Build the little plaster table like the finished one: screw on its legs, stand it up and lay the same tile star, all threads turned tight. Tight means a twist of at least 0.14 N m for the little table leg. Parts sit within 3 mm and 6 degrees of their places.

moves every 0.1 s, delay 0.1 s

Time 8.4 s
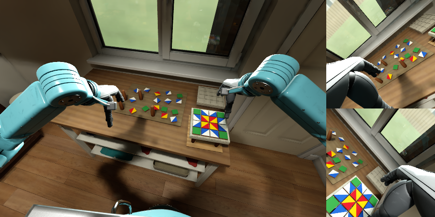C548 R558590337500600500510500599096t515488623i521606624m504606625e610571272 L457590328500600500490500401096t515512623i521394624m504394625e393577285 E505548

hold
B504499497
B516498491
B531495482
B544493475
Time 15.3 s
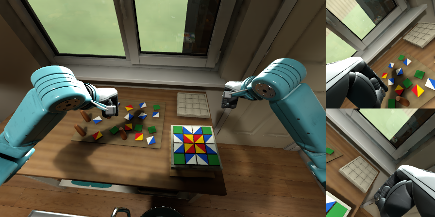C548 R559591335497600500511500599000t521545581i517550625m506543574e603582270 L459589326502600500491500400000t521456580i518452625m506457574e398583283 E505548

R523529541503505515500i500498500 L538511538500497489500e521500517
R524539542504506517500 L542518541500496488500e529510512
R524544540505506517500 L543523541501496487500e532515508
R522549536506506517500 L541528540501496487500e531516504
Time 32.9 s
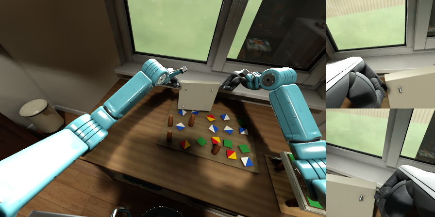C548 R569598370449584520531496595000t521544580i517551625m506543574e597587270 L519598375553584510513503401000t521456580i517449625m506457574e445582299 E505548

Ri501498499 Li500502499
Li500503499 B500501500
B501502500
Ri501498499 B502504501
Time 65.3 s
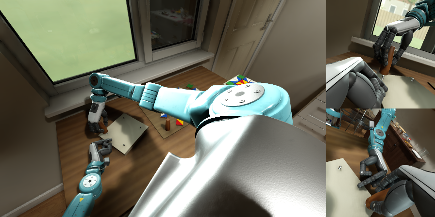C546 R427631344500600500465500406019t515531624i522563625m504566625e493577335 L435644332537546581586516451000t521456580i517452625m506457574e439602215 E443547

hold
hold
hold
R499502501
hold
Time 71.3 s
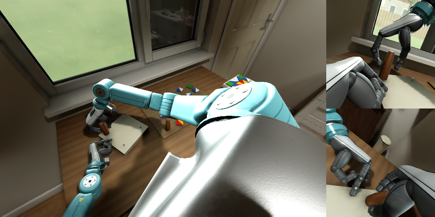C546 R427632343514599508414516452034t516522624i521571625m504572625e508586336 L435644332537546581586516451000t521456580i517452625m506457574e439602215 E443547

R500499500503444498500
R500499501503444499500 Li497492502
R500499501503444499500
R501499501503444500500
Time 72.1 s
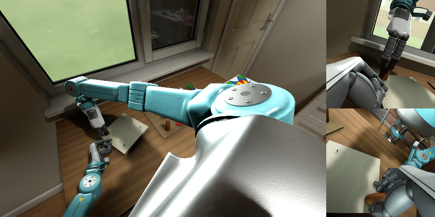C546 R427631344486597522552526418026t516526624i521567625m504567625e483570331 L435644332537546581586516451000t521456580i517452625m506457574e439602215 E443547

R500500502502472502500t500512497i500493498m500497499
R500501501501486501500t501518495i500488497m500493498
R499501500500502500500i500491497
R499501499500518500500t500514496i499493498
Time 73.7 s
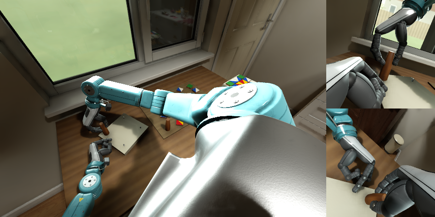C546 R427630343526596512413529459018t516531624i521562624m504565625e503584335 L435644332537546581586516451000t521456580i517451625m506457574e439602215 E443547

R499502504501559499500 Li498495501
R500502504500559499500
R501502504500560499500
R501502504500560499500 Li498493502
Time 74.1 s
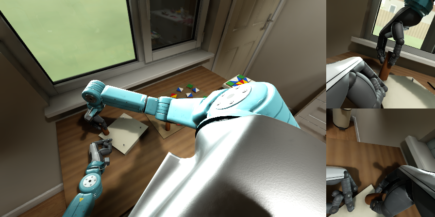C546 R426630343526596488412529538018t516531624i521563624m504566625e506590332 L435644332538546581586516451000t521456580i517452624m506457574e439602215 E443547

R502502504500559499500 L499510498
R502502503500559500500 Li498493502
R503502502500554499500t500509498i500495499m500496499
R503502502500544499500t500501500i500499500m500499500
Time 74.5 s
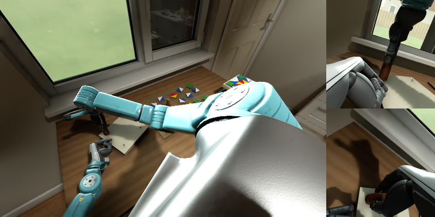C546 R426630344507596472471529591018t516531624i521563624m504566625e500594324 L435644332537546581586516451000t521456580i517452625m506457574e439602215 E443547

R502502501499530499500t500499500i500501500m500501500e489497493
R501502501499515499500t500499500i499502500m500502500
Rt500498500i499502500m500503500
R499502500500500500500t500498500i500502500m500503500
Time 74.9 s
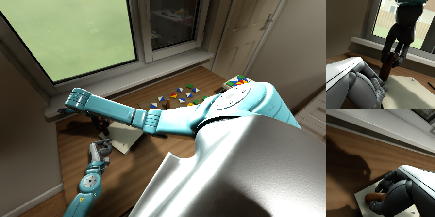C546 R427630344495596472516529594022t516529624i522565625m504567625e495594320 L435644332537546581586516451000t521456580i517452625m506457574e439602215 E443547

Rt499494500i500505500m500504500
Rt499494500i500506500
Ri500505500
R499501501500496500500i500501500 L499509499
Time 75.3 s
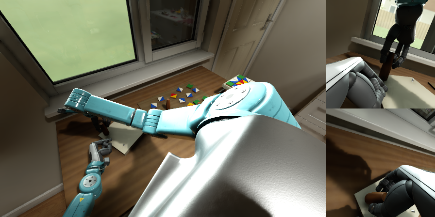C546 R427631344495596472516529594032t516524624i521571625m504571625e495594320 L435644332537546581586516451000t521456580i517452625m506457574e439602215 E443547

R498501501500484500500
R497501501499470500500
R497501501499456500500
R498501500500446500500
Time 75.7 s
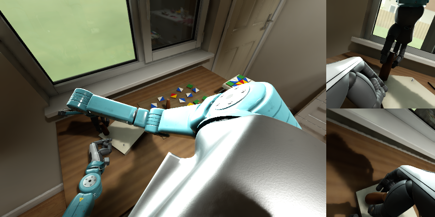C546 R426631344501596471495529596035t515522624i521572625m504571625e498594322 L435644332537546581586516451000t521456580i517452625m506457574e439602215 E443547

R498501499500442500500
R498500498499441500500
R498500499499441500500
R499501499499441500500
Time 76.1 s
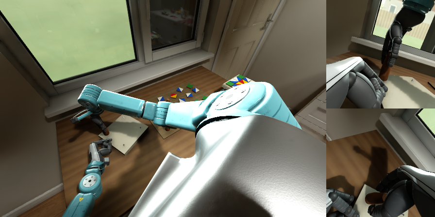C546 R426631343522596481427529562035t515522624i521572625m504572625e505591330 L435644332537546581586516451000t521456580i517452625m506457574e439602215 E443547

R499500498499441500500
R500501498499441500500
R501501499500441501500
R501501500500441501500
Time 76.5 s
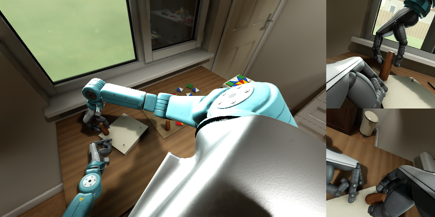C546 R427631343530595504406530485035t515522624i521572625m504572625e504586335 L435644332537546581586516451000t521456580i517452625m506457574e439602215 E443547

R502500500500441500500 Li498493501
R502500500499441500500
R502501500499441500500
R502501501500441500500 L499509498i498492502
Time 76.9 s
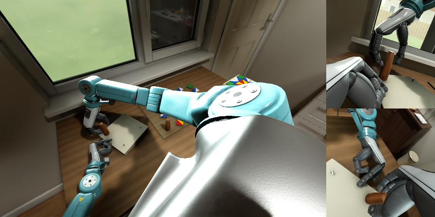C546 R427631343516596524449529419035t515522624i521572625m504572625e497579336 L435644332537546581586516451000t521456580i517453624m506457574e439602215 E443547

R502501501500441500500
R501501502500441500500t500504500i500497500m500496500 Li497491502
R501501503500441500500t500510500i500492500m500491500
R501500503500444500500t500508500i500492500
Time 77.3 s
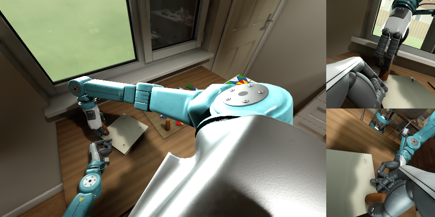C546 R427631343492596528527529408033t515523624i521571625m504571625e487573333 L435644332537546581586516451000t521456580i517453624m506457574e439602215 E443547

R501500503500454500500t500506499i500497500m500499500
R500501503500467500500t500511497i499495498m500497498 Li497491502
R499501502500482500500t500515495i499492497m500496498 L499510498
R499501500500498500500t500510497i500495498 Li497490502
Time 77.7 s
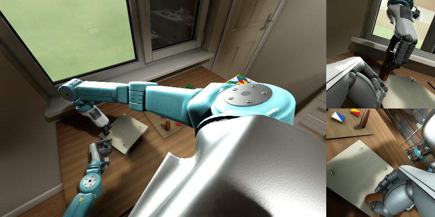C547 R427631344476596517578529445020t516530624i521565625m504566625e484570331 L435644332537546581586516451000t521456580i517453624m506457574e439602215 E443547

R499501499500515500500t499511497i500494499m501494498
R498501498500530500500t499513496i500494499m501493498
R497501498500545500500
R497501498500554500500e512507507 Li497490502
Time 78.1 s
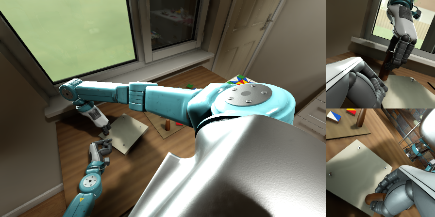C546 R427631344480596521568529433019t516531624i521563625m504566625e484571331 L435644332537546581586516451000t521456580i517452624m506457574e439602215 E443547

R496501499500559500500t500515495i499493498
R496501499500560500500t500512497i499495499m500494498 Li497490502
R496501500500559501500t500511497i499496499 Li497489502
R495501501501559501500t500513496i499494498
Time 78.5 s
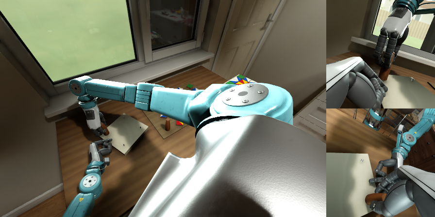C546 R427630343502596529498529404019t516531624i521563625m504566625e490574334 L435644332537546581586516451000t521456580i517452625m506457574e439602215 E443547

R495501502501559500500t500515495i500493498m500493497
R496501503500559500500t500517494
R496501504500559500500
R497502504500559500500t500516495
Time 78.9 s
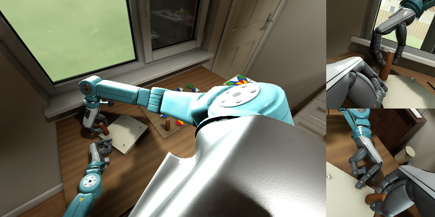C546 R427630343523596518427529438018t516531624i522563625m504565625e500582336 L435644332538546581586516451000t521456580i517452625m506457574e439602215 E443547

R498502504500559500500m501492497
R498501505500560499500
R499502505500560499500t500512496i499495498m501494498
R500502504500559499500t500510497i499496499
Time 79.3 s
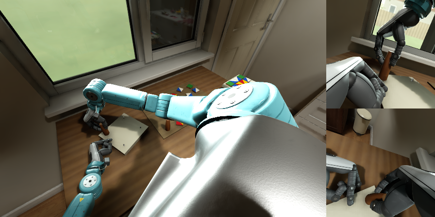C546 R426630343528596495405529515018t516531624i522563625m504566625e506588334 L435644332538546581586516451000t521456580i517452625m506457574e439602215 E443547

R501502504500559500500
R501502504500559499500t500511497e488507485
R502502504500559499500
R502502503500556499500t500507498i499497499m500496499
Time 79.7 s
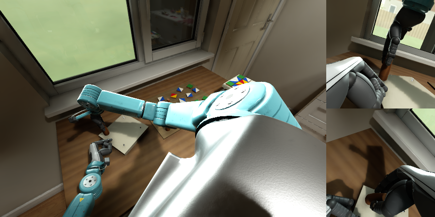C546 R426631344514596475449529581019t516531624i522563625m504566625e503592328 L435644332538546581586516451000t521456580i517452625m506457574e439602215 E443547

R502501502500547500500t500502500i500499500m500499500
R502501501500533500500t500499500i500501500m500501500
R501502501500517499500t500499500i500502500m500502500 Li497489503
Rt500498500i500502500m500503500
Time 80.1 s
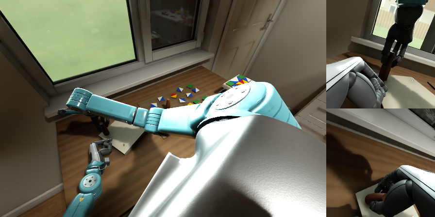C546 R426630344496596472511529595021t516529624i522564625m504566625e496593321 L435644332538546581586516451000t521456580i517452625m506457574e439602215 E443547

Rt500498500i500502500m500503500
Rt500494500i500505500m500505500 L499510499
Ri499506500m500503500 Li497488503
Rt499496500i499504500
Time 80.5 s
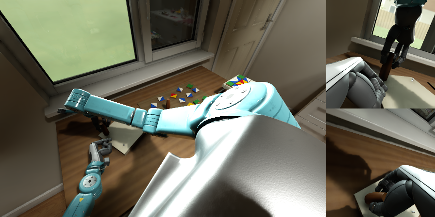C546 R427631344495596472516528595028t516526624i522568625m504570625e495593321 L435644332537546581586516451000t521456580i517451625m506457574e439602215 E443547

R499501501499496500500 Li497489503
R498501501499485500500 Li497490502
R498501501500471500500
R498501501500456500500 Li498492502
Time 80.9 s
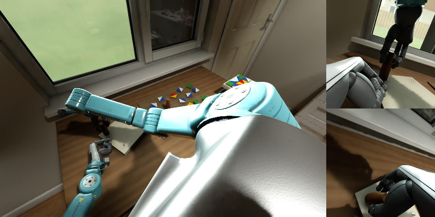C546 R426631344498596471507529595034t515522624i521572625m504572625e496593322 L435644332537546581586516451000t521456580i517450625m506457574e439602215 E443547

R497501500499446500500e521495521 Li498493502
R497501499499441500500
R498501498499441500500
R499501498499441501500 Li498493502
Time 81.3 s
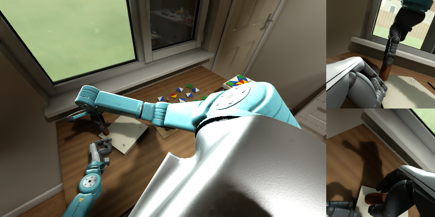C546 R426631343518596477442529576034t515522624i521572625m504572625e503591329 L435644332537546581586516451000t521456580i517451625m506457574e439602215 E443547

R499501499499441501500 Li498494502
R500501499499441500500
R500501499500441500500 Li497490502
R500500499500441500500 Li498493501
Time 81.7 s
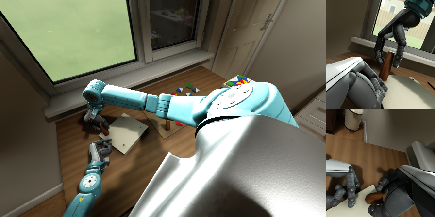C546 R427631343529596498405529506034t515522624i521572625m504572625e506587335 L435644332537546581586516451000t521456580i517451625m506457574e439602215 E443547

R501500499499441500500 Li498494501
R502501499499441500500 Li498493501
R502501500500441500500
R502501501500441500500
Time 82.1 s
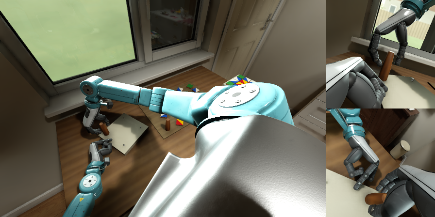C547 R427631343521596520433529432034t515522624i521572625m504572625e499580336 L435644332537546581586516451000t521456580i517452624m506457574e439602215 E443547

R502501501500441500500
R502501502500441500500 Li498492502
R502500502500441500500t500505500i500497500m500496500 Li497491502
R501500502500441500500t500510500i500491500m500490500
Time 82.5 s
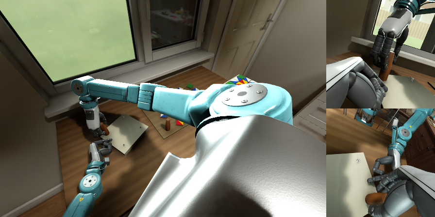C546 R428631343498596529507529405034t515522624i521572625m504572625e490574334 L435644332537546581586516451000t521456580i517452624m506457574e439602215 E443547

R500501503500444500500t500502500i500498500m500499500
R500501503500454500500t501507498i500496499m500498499
R500501503500467499500t501513496i500493498m500497498
R500501502500483500500t502518495i500489497m500493498
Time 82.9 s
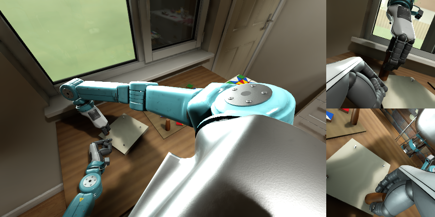C546 R427631344478596520572529437023t515528624i521567625m504567625e484570332 L435644332537546581586516451000t521456580i517452625m506457574e439602215 E443547

R499501500500498500500
R499501500500515500500t500516495
R499501499500530500500
R498501498500544500500i499492498m501493498 Li497491502
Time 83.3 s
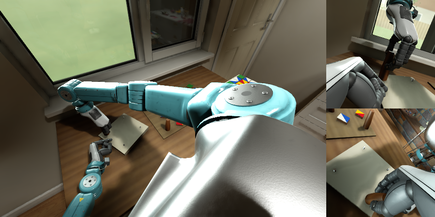C546 R427631344477596518576529442018t516531624i522563624m504566625e484570331 L435644332537546581586516451000t521456580i517452625m506457574e439602215 E443547

R497501498500554500500e511506507
R496502499500559501500
R496502499500559501500
R496502500500559500500 Li497491502
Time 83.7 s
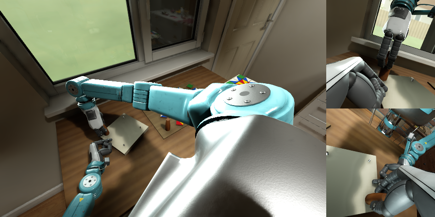C546 R427630344495596529518529406018t516531624i522563625m504566625e488572334 L435643332537546581586516451000t521456580i517452625m506457574e439602215 E443547

R496502501500559500500
R496502502500559500500
R496502502501559500500
R497502503501559500500
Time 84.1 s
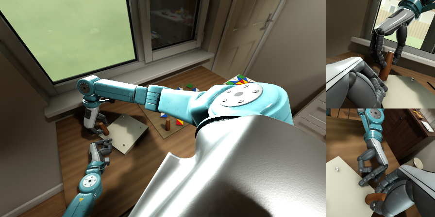C546 R427630343518596522441529424018t516531624i522563624m504566625e498579336 L435643332537546581586516451000t521456580i517452625m506457574e439602215 E443547

R497502504500559500500
R498502504500559500500
R498502504500560499500
R499502505500560499500
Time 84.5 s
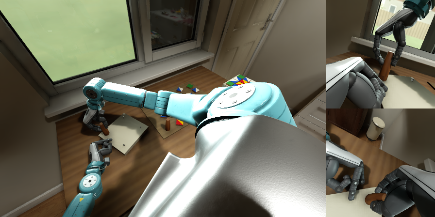C546 R427630343529596501404529494018t515531624i522563624m504566625e506586336 L435643332538546581586516451000t521456580i517451625m506457574e439602215 E443547

R500502505500559499500
R501502504500559500500
R501502504500559500500
R502502504500559499500
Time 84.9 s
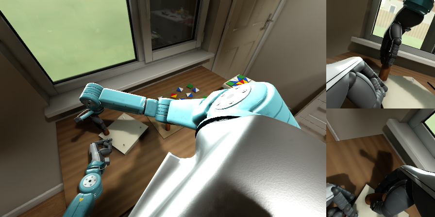C546 R426630343519596479433528568018t515531624i522563625m504566625e505591331 L435643332538546581586516451000t521456580i517452625m506457574e439602215 E443547

R502502503500556499500t501511497i499495499m500495498
R502502502500547499500t500503500i500499500m500499500
R502502501499534499500t500499500i500501500m500501500 Li498492502
R501502501499517500500t500499500i500501500m500502500
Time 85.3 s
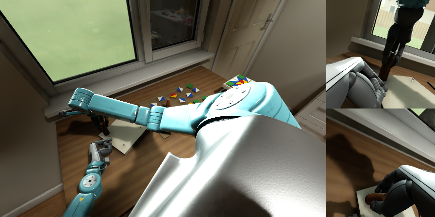C546 R426631344499596472501528596019t516530624i522563625m504566625e497593323 L435643332538546581586516451000t521456580i517452625m506457574e439602215 E443547

R500502501500505500500t500498500i500502500m500503500
Rt500498500i500502500m500503500
Rt499494500i500506500m500504500
Rt499494500i499507500
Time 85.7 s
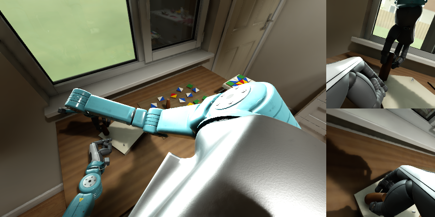C546 R427631344495596472516529594025t516528624i522566625m504569625e496593321 L435643332537546581586516451000t521456580i517452625m506457574e439602215 E443547

Ri499504500 Li498493502
R499501501500496500500
R498501501500484500500e507498509
R498501500499470500500
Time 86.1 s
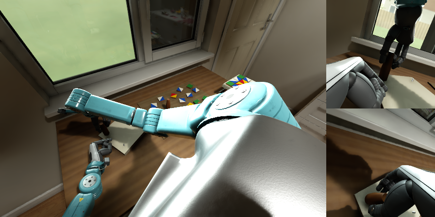C546 R426631344495596472514529595035t515522624i521572625m504572625e496593321 L435643332537546581586516451000t521456580i517451625m506457574e439602215 E443547

R498500500499456500500
R498501500500446500500
R498501500500442500500
R498501499499441500500 Li498494502
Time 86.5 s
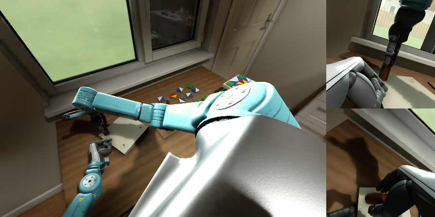C546 R426631344512596474459529587035t515522624i521572625m504572625e502592328 L435643332537546581586516451000t521456580i517451625m506457574e439602215 E443547

R498501498499441500500
R499501498499441500500 Li498495501
R500501498499441500500 Li497493502
R500500499500442501500 Li497492502
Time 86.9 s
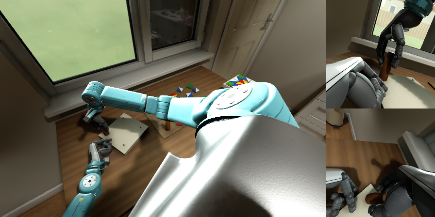C546 R427631343528596492408530526035t515522624i521572625m504572625e506588334 L435643332537546581586516451000t521456580i517451625m506457574e439602215 E443547

R500501499500441501500
R501501500500441500500 Li497493502
R502501500499441499500 Li497492502
R502501500499441500500 Li497493502
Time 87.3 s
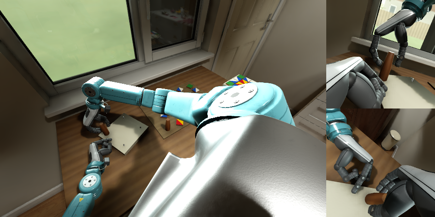C546 R427631343524596516420529448035t515522624i521572625m504572625e502582337 L435643332537546581586516451000t521456580i517451625m506457574e439602215 E443547

R502501501500441500500 Li498496501
R502501501500441500500
R501500501500441500500 Li498497501
R501500502500441500500t500505500i500497500m500496500
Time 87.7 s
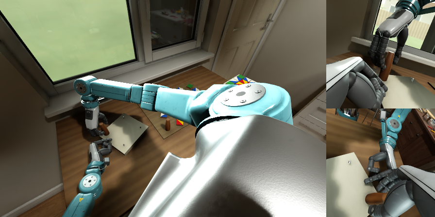C546 R427631343505596529486529405035t515522624i521572625m504572625e492575335 L435643332537546581586516451000t521456580i517452625m506457574e439602215 E443547

R502501503500441500500t500511500i500492500m500490500
R501501503500444500500t500508500i500489500m500490500
R500501503500453500500t500505500i500496500m500495500
R500501503500467500500t500501499i500501500m500498499
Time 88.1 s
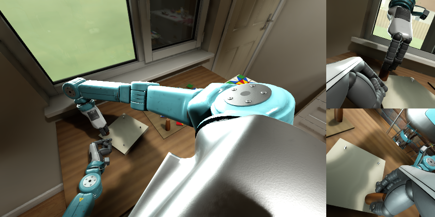C546 R427631344481596522561529427021t515529625i521565625m504565626e485570332 L435643332537546581586516451000t521456580i517452625m506457574e439602215 E443547

R500501503500483500500t501509497i500496498m500497498
R499501502500498500500t501515495i500491497m500494497
R499501501500515500500t501518495i499489497m501493497
R499501500500530500500t501517495m501492497
